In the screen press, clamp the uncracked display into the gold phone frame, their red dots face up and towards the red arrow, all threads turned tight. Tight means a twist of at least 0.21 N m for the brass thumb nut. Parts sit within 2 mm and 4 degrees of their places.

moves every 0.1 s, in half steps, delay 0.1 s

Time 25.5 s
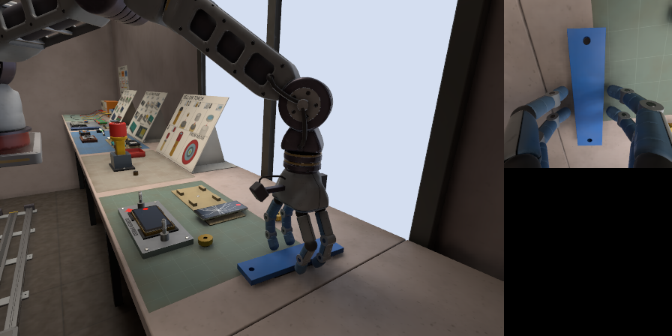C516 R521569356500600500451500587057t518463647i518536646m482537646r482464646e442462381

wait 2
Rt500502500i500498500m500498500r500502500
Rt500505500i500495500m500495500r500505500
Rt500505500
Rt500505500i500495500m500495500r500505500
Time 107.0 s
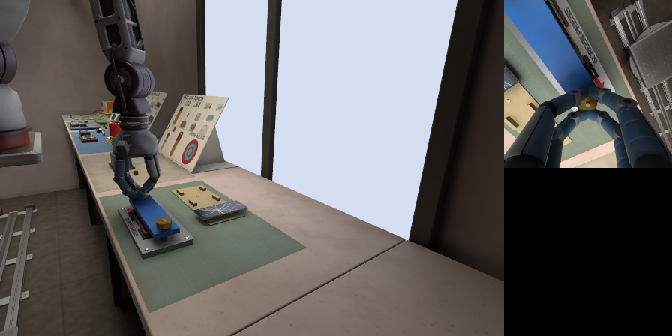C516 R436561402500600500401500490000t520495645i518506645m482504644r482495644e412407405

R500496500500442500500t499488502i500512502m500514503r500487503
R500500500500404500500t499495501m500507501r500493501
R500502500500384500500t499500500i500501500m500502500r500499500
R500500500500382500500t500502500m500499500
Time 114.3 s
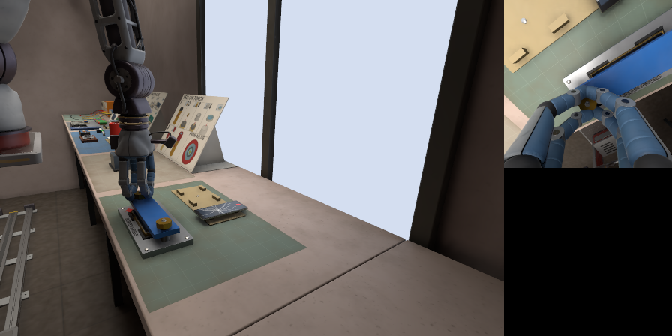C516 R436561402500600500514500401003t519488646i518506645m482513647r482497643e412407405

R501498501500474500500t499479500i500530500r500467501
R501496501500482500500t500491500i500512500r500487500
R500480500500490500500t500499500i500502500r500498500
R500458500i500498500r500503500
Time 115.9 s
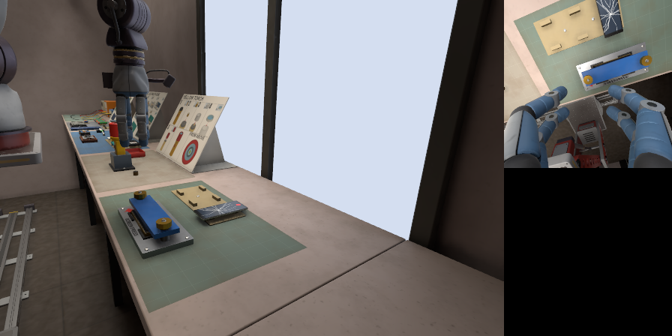C516 R436528402500600500530500405060t518462647i518538646m482537647r482462646e382389408

hold
hold
hold
hold
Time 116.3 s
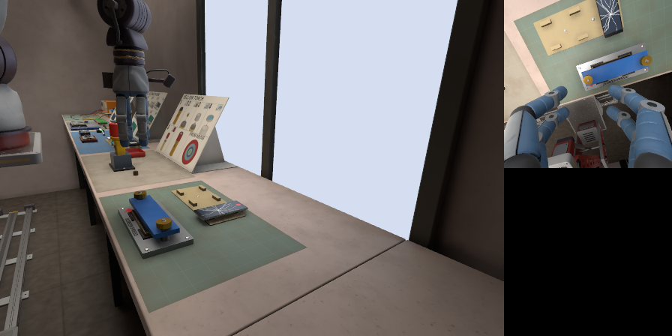C516 R436528402500600500530500405060t518462647i518538646m482537647r482462646e382389408

hold
hold
hold
hold
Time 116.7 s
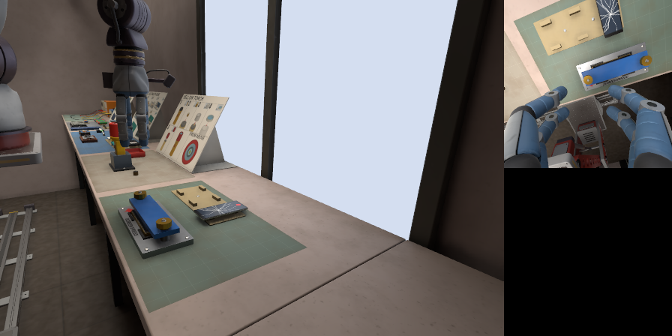C516 R436528402500600500530500405060t518462647i518538646m482537647r482462646e382389408

done
